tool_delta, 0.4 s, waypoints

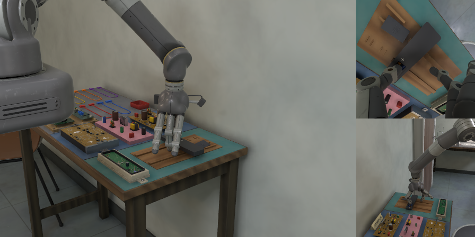R -11 479 1176, -2 100 2, -18 1 -98, 70, tips 0 -47 175, 30 124 157, 0 47 178, -30 125 157. Base. Camera 521, 0 33 95, 100 -1 0

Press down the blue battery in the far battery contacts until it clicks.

R500503513496500500504t500495502i500500500m500500500r500499501 B500500500
